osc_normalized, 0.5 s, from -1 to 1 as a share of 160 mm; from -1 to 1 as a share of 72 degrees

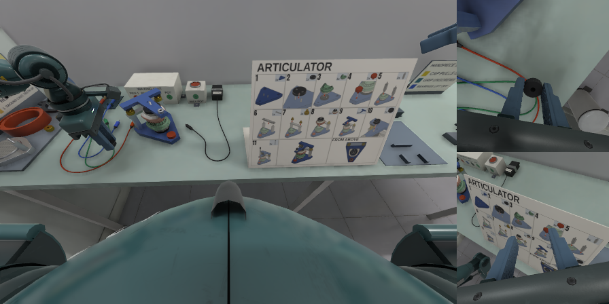R 413 -351 317, 54 46 -71, 64 -77 0, 44. L 402 350 69, 0 0 -100, -95 -30 0, 25. Base. Head 0 52. Camera 104 0 403, 62 0 -79, 0 -100 0

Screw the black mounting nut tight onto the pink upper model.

[0.000, 0.000, 0.000, 0.000, 0.000, 0.000, 0.20, 0.117, -0.109, 0.305, 0.000, -0.001, 0.288, 0.59, 0.000, 0.000, 0.000, 0.000, 0.000]
